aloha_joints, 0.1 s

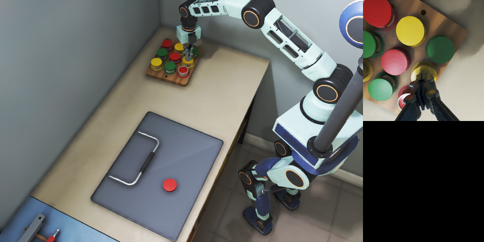R joints -15 61 -6 61 7 58 22, 660 133 849, 1 0 -100, -23 -97 0, 0. Torso joints 360. Base. Camera -281 912 2072, 45 -35 -82, -62 -79 0
[-0.265, 1.058, -0.113, 1.072, 0.115, 1.014, 0.385, 0.00, 0.360, 0.000, 0.000, 0.000]

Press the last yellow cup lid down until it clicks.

[-0.281, 1.018, -0.116, 1.115, 0.112, 1.016, 0.397, 0.29, 0.359, 0.000, 0.000, 0.000]
